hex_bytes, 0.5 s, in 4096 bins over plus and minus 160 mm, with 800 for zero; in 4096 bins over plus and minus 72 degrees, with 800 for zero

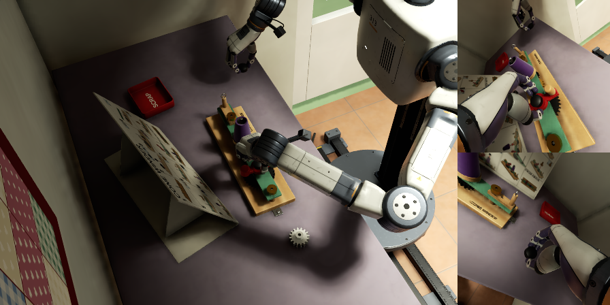R -27 1169 1226, 0 100 0, -92 0 -39, 21, tips 16 28 124, 24 65 126, 6 63 124, -10 43 56, -22 42 50. L 10 1171 850, 0 100 0, 39 0 -92, 40, tips 15 -20 124, 23 -74 125, 6 -74 126, -10 -40 66, -21 -40 60. Base. Camera 1252, -5 80 60, 100 6 0

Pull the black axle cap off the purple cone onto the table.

5FD71FB13800800800F1680A8177F37FA7F3801804804800800800800800800800800800800800800800950800800800800800800800800800800800800800800800800800800
